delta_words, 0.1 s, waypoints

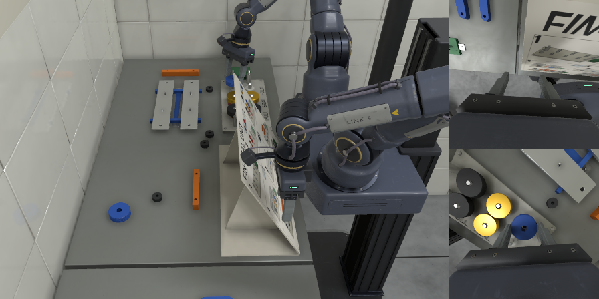R 36 827 1353, -15 98 -15, -71 0 71, 55. L 135 716 653, 0 100 0, -3 0 100, 65. Base. Camera 1759, 0 65 76, 100 0 0

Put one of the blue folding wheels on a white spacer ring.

R down 5 tipaway 0 close 10 L right 0 B500501500
